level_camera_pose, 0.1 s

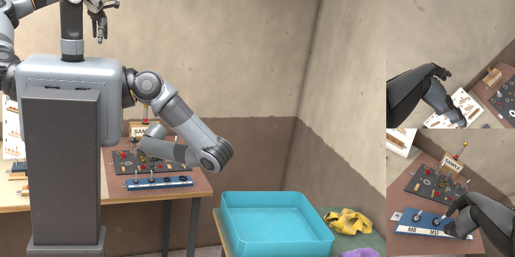R -99 777 1449, -1 100 0, 9 0 100, 9, tips 17 28 124, 25 64 125, 6 44 75, -13 40 66. L -367 299 1662, 0 100 0, 11 0 -99, 96, tips 17 13 122, 29 -106 123, 6 -107 125, -18 -107 121. Camera 875, 3 38 92, 100 -9 0
R475694612499600500509500600009t500500500i500500500m500500500r500500500 L408575666500600500511500401096t500500500i500500500m500500500r500500500

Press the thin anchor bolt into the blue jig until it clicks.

R475696613m500500499
